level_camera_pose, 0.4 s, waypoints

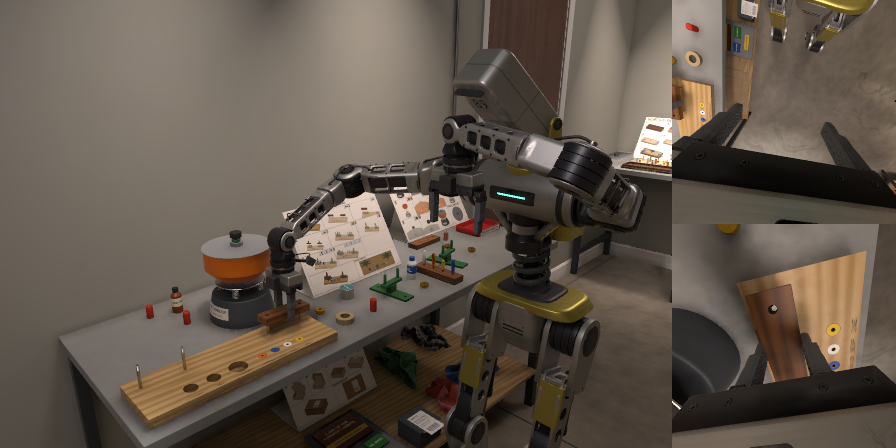R -163 694 1352, -1 100 -5, 67 -3 -74, 45. L 260 380 1154, 0 100 0, 66 0 -75, 110. Base. Camera 773, -1 31 95, 100 3 0
R459673588499600495567497426045 L565595538500600500566500425110 B500500500

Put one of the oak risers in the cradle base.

R459676588500600495567496426035
